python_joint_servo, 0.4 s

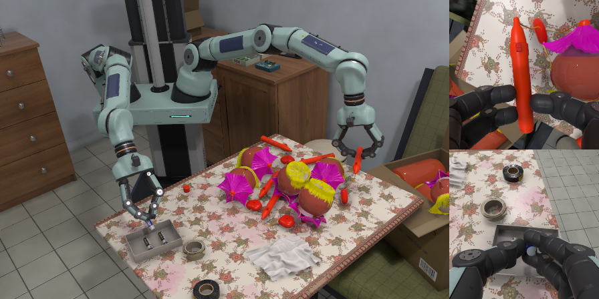R joints -39 83 -50 41 44 44 44, 878 177 817, 54 36 -76, 55 -83 0, 0, tips 0 -7 175, 15 8 177, -15 8 177. L joints 44 51 4 36 -41 81 9, 605 796 827, 15 12 -98, -28 -95 -16, 14, tips 0 18 158, 15 -18 159, -15 -18 160. Torso joints 393. Camera 1801 545 1562, -86 -13 -50, -10 99 -8
right.servo_j([-0.674, 1.455, -0.874, 0.721, 0.770, 0.762, 0.776])
right.gripper.move(0.000)
right.move_thumb(0.000, -0.007, 0.175)
right.move_index(0.015, 0.008, 0.177)
right.move_middle(-0.015, 0.008, 0.177)
left.servo_j([0.774, 0.892, 0.071, 0.629, -0.713, 1.411, 0.151])
left.gripper.move(0.014)
left.move_thumb(0.000, 0.018, 0.158)
left.move_index(0.015, -0.018, 0.159)
left.move_middle(-0.015, -0.018, 0.160)
torso.move(0.393)

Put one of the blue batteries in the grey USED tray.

right.servo_j([-0.671, 1.461, -0.881, 0.710, 0.765, 0.767, 0.788])
right.move_thumb(0.000, 0.001, 0.172)
right.move_index(0.015, 0.002, 0.175)
right.move_middle(-0.015, 0.002, 0.175)
left.servo_j([0.864, 0.949, 0.180, 0.553, -0.649, 1.305, -0.151])
left.gripper.move(0.000)
left.move_thumb(0.000, 0.008, 0.153)
left.move_index(0.015, -0.008, 0.154)
left.move_middle(-0.015, -0.009, 0.155)
